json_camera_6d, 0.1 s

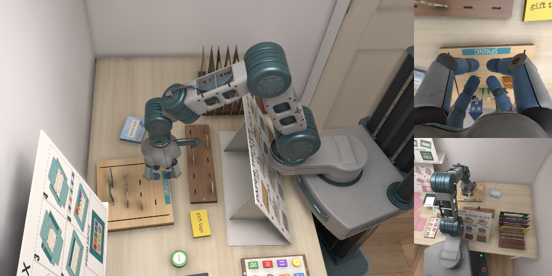R -132 95 1289, -5 57 82, -62 63 -47, 25, tips 0 -22 157, 21 0 157, 0 22 157, -22 0 158. Base. Camera 2017, 7 -59 -80
{"arm": {"position": [-0.132, 0.095, 1.289], "rotation": [0.780, 0.536, -0.322, -0.624, 0.626, -0.468], "gripper": 0.025, "thumb": [0.000, -0.022, 0.157], "index": [0.021, 0.000, 0.157], "middle": [0.000, 0.022, 0.157], "ring": [-0.022, 0.000, 0.158]}, "base": [0.000, 0.000, 0.000]}

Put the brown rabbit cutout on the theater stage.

{"arm": {"position": [-0.099, 0.060, 1.312], "rotation": [0.775, 0.540, -0.329, -0.629, 0.610, -0.481], "gripper": 0.025, "thumb": [0.000, -0.022, 0.157], "index": [0.021, 0.000, 0.157], "middle": [0.000, 0.022, 0.157], "ring": [-0.022, 0.000, 0.158]}, "base": [0.000, 0.000, 0.000]}
